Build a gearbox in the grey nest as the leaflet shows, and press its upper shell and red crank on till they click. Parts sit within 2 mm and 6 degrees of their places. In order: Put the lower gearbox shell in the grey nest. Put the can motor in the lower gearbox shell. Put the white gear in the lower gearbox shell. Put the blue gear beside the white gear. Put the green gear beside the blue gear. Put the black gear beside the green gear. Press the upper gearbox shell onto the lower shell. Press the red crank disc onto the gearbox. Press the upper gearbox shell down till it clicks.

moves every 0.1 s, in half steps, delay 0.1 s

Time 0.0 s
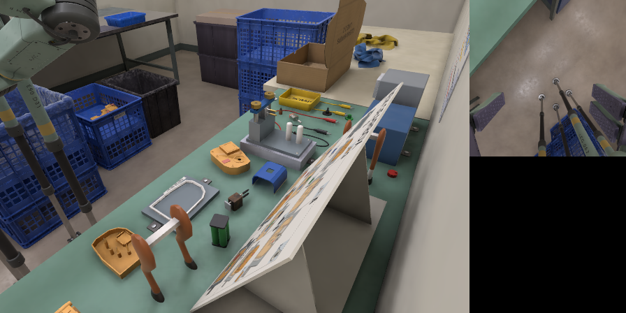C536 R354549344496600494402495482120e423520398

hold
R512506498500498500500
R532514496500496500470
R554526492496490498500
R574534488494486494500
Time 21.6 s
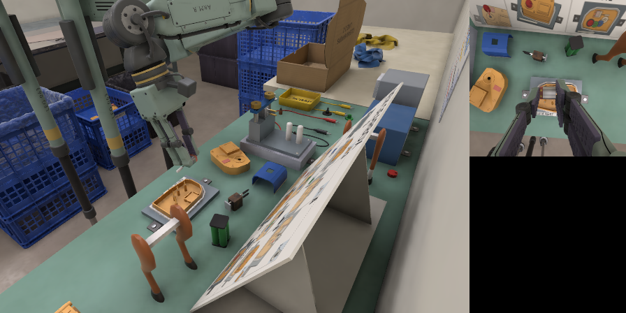C536 R472586367528594483447500415024e521529438

R496562498500508502500
R500540500
R502518502500502500500
R500504500
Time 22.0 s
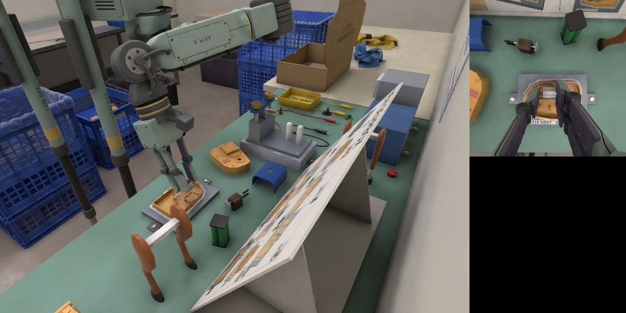C536 R471598366527595481443500418024e522533437

R500500500
hold
R502500500498500502500
R504510504488500508500
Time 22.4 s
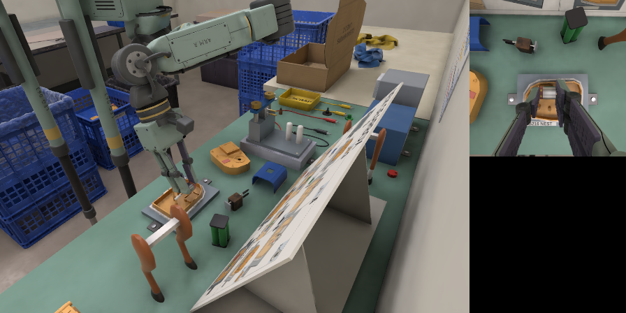C536 R471598366527594481443500418024e522533437

R506520508480500514500
R506520506484500512500
R502516502490500508500
R500512502
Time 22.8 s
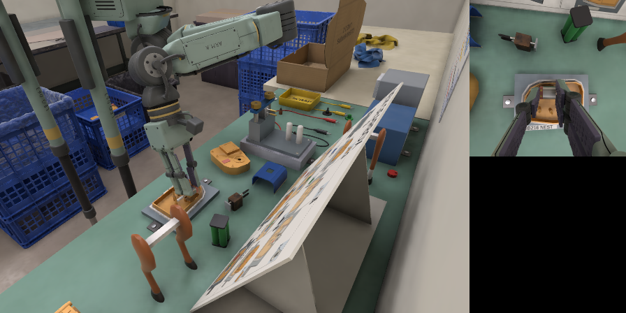C536 R472602367519594471443486419024e527540447

R502506502500500500500
R500504500510500494500
R498504498518500488500
R496502496518500486500
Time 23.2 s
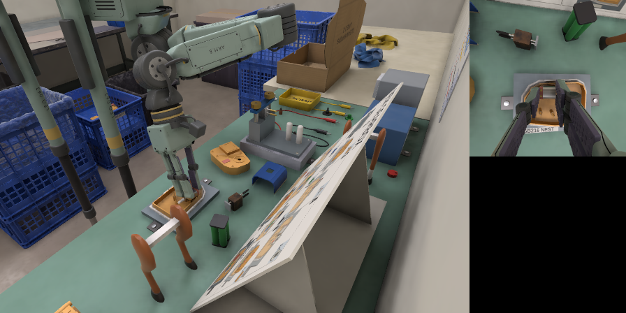C536 R472603367521594474443490418024e525538442

R498502496512500490500
hold
hold
hold
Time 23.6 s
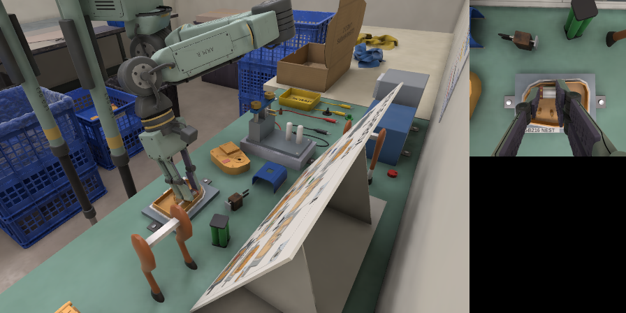C536 R472604367527594481443500418024e523536438

R498500500500500500510
R498500500500500500509
hold
hold
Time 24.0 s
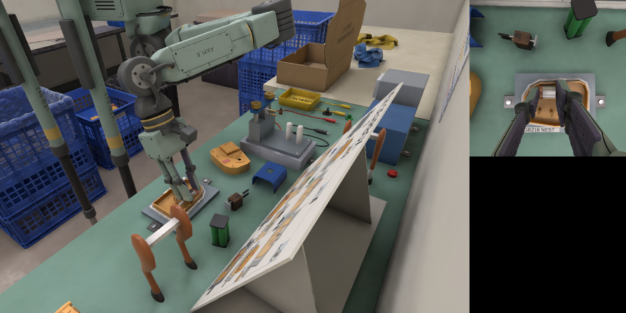C536 R471604367527594481443500418033e523536437

hold
hold
R500480500
R502454502500500500497
R506430508502500502500
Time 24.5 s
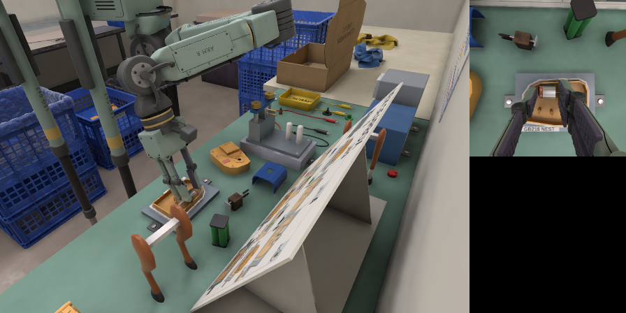C536 R471600367527594481443499418033e523533439

R508418518502502504500
R518416540502504506500e512480562
R528428560502506508500e518494584
R536442576502506508500e522508600
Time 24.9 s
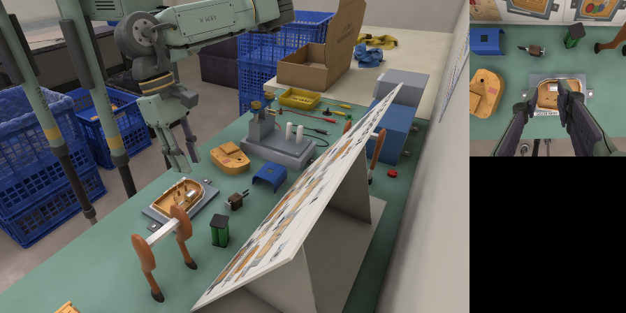C536 R474583373523596481441498419030e525529452

R540456584502506506500e518518606
R544466592502506506500e514528616
R544476592500506504500e500516628
R546482594500506500500e484504634
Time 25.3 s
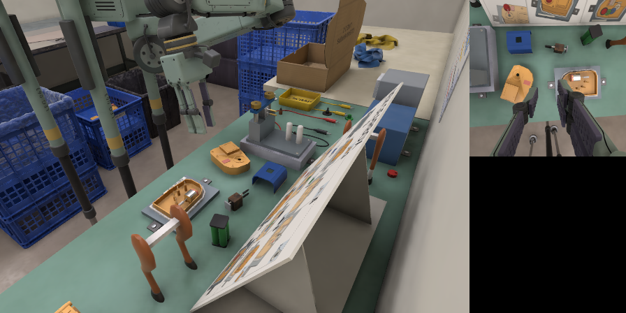C536 R483573392517597480437495422030e527533478

R546488596502506496500e476512630
R546492596504504494500e462506630
R548494596506504492500e444492634
R548496598510504492500e436494628
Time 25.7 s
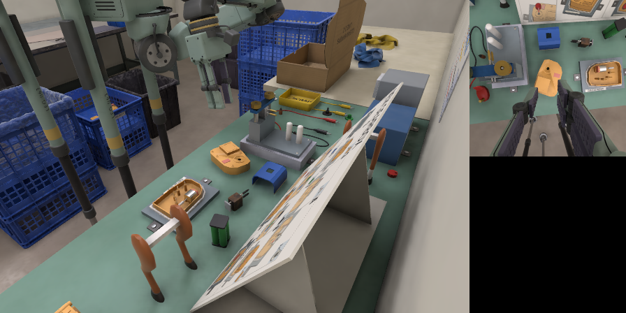C536 R493570413519596480434498425030e518534508

R546498596512504492500e430498612
R546498596512504492500e422502604
R546498598512504492500e410498598
R544500596514506494500e404494588
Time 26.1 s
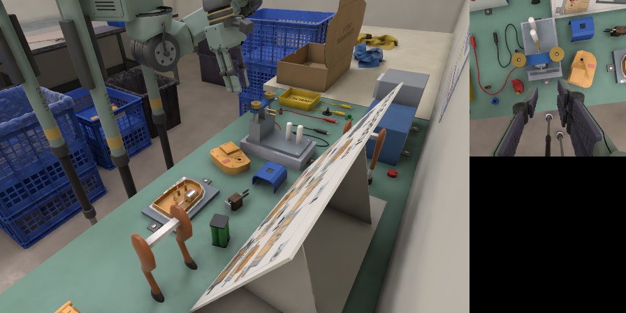C536 R503570434524596486431507428030e501535531

R546500598514506496500e400498580
R546502596512504500500e400498568
R546506594508504502500e410514556
R546512594504506504500e410522550
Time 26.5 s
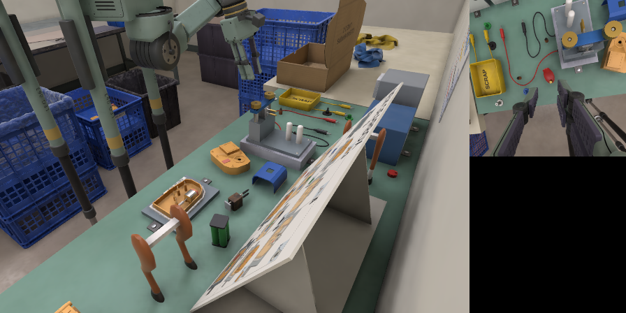C536 R513570456525597494429514431030e479536547

R546516594498506504500e416540544
R544520592494506504500
R542526588490508504500
R542536584488508502500
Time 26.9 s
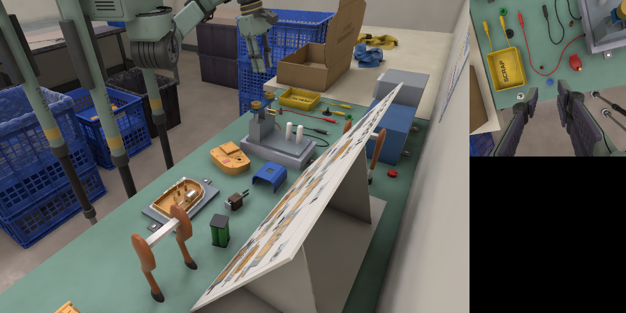C536 R523574477521597489425509435030e463550555

R540548580486506500500
R536562570488506500500
R532574562488506498500
R522576540490504496500
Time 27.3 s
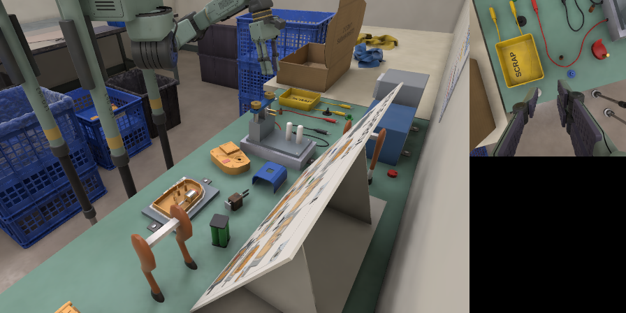C536 R531586494519596478421502439030e453568557

R512572522494504498500
R506556508496502498500
R502536502
R500516500
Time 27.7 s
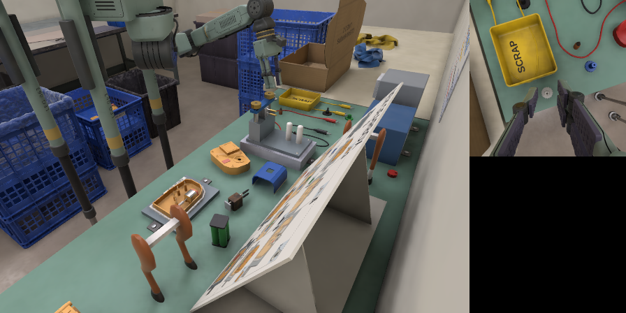C536 R533600499521594472420500440030e448579555

hold
hold
R500500500500502500500
R500502498
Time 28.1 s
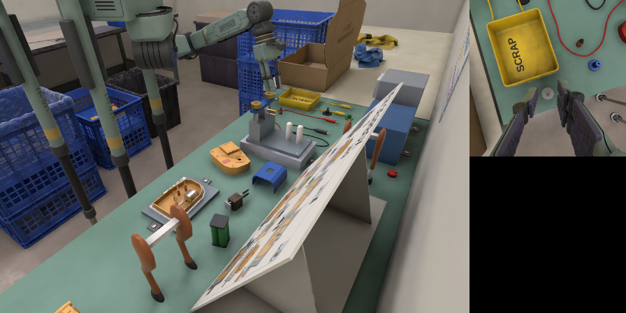C536 R533601499521594472420500441030e448579555

R502512498
R502524496
R500526496
R500522498
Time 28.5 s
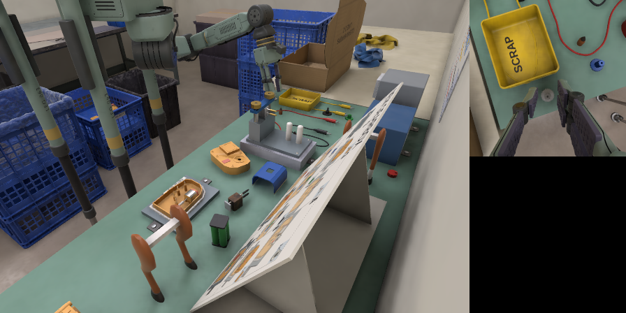C536 R534605498520594472419500441030e447581555

R500516500
R500508502
R500502502
hold
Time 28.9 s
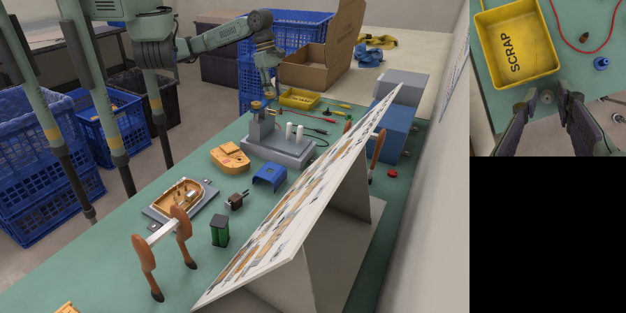C536 R534607498520594472419500441030e447582555

R500500500500500500477
hold
hold
hold
hold
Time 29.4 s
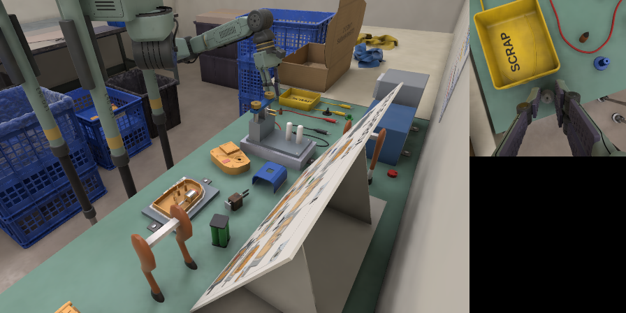C536 R534607498520594472419500441014e447582555

hold
hold
hold
hold
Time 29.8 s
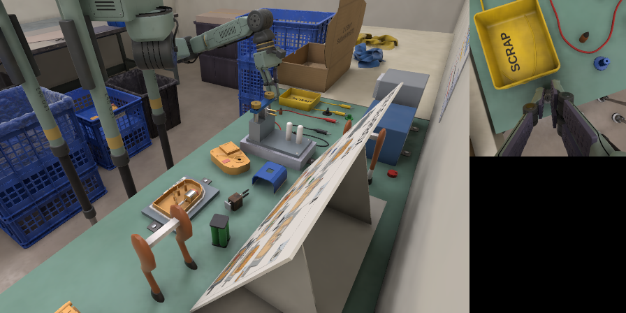C536 R534607498520594472419500441009e447582555

hold
R500476498
R498450496
R492428488500502500500
R486414474500504500500
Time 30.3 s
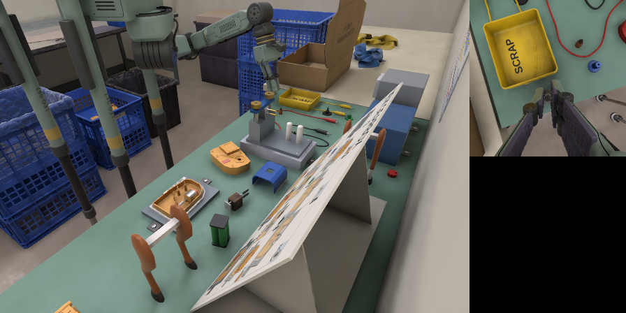C536 R533597497521594472419500441009e449576556

R478412454500506500500
R470420438500506502500
R462430424500506502500
R456442414498506500500
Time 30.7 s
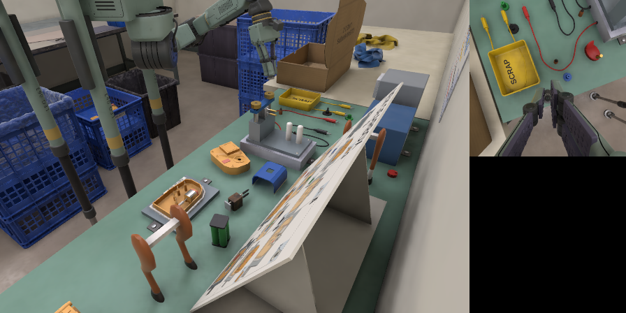C536 R527580484519594472417500444009e457563557

R454454408498508500500
R452464406498508500500
R452472406498506500500
R450474402498508502500
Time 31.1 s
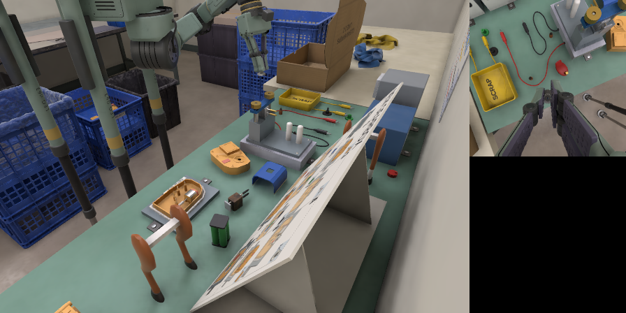C536 R516571464518594471414501448009e467552554

R450480402498508502500
R450484402498508500500
R450488400498508500500
R450490398498508502500
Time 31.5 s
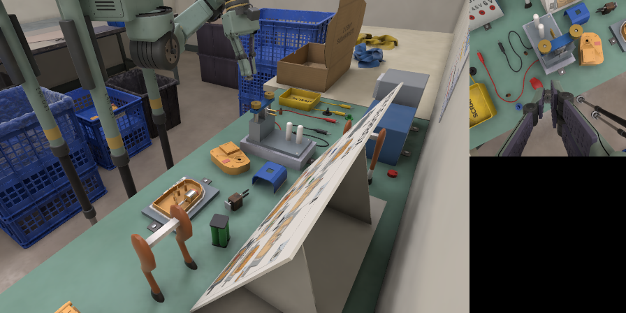C536 R506567442516594470411501454009e482537546

R450492402498508502500
R450494400498508500500
R450496400498508500500e578444406
R450498400498508500500e598476388
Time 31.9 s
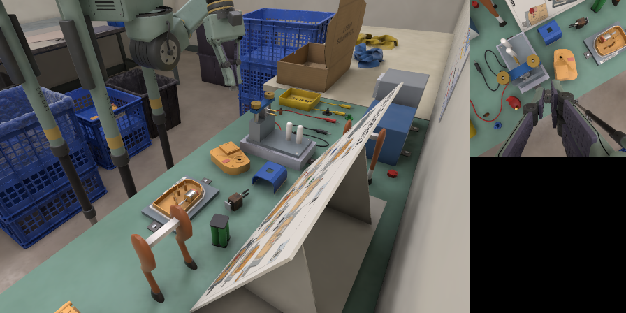C536 R495565421515594470409501459009e497521528

R450500398498508502500e606498368
R450502400498508502500e596510356
R450506402498508500500e584520346
R450510400498506500500e564518346
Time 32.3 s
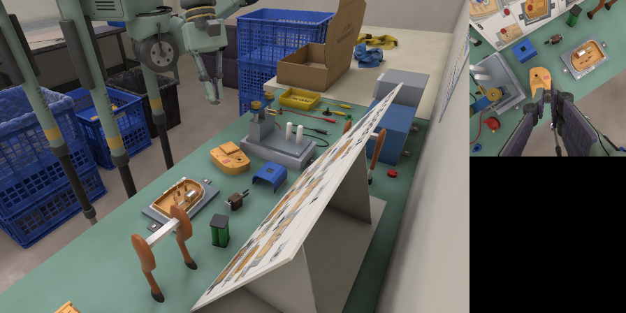C536 R484566399512594469407500464009e518522497

R450516402498506500500e542516350
R450522404498508500500e522510362
R452532408498508500500e514522368
R454544410498506500500e504524376
